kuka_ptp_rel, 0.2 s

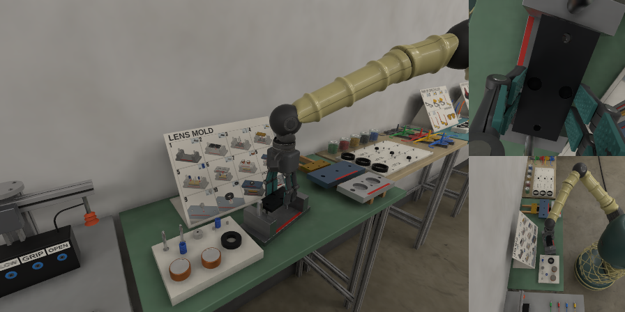R joints 133 27 50 109 -57 -66 -37, 680 -61 91, 1 0 -100, 99 13 1, 56. Torso joints 508. Camera 264 410 475, 75 -54 -38, -59 -81 -2

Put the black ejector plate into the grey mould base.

PTP_REL {A1 -0.17, A2 0.01, A3 -0.26, A4 0.22, A5 -0.28, A6 0.41, A7 0.12}
GRIP(43.6)
